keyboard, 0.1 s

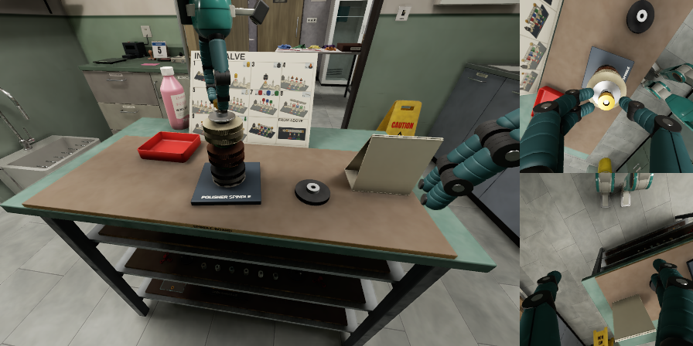R 218 111 95, 0 100 0, -88 0 47, 126, tips 0 -75 146, 12 74 147, -12 74 147. L -68 102 351, -1 100 0, 29 0 -96, 35, tips 0 27 145, 12 -25 146, -12 -25 146. Base. Camera 307, 0 60 80, 100 0 0

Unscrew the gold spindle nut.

L> e13 x1
